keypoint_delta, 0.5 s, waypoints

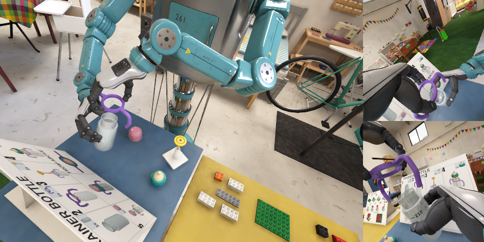R -164 456 355, 78 41 -48, -44 -19 -88, 51, tips 15 11 124, 22 77 125, 5 78 125. L -130 327 365, -14 98 11, 81 5 59, 56, tips 15 -12 124, 21 -82 125, 4 -83 125. Base. Camera 613, 13 71 70, 98 -19 0

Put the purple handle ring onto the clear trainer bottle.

R503490501493497486506502512t503537491i499475494m500486497 L492531498488499491512500508t500486498i500508500m500506499 B500500500
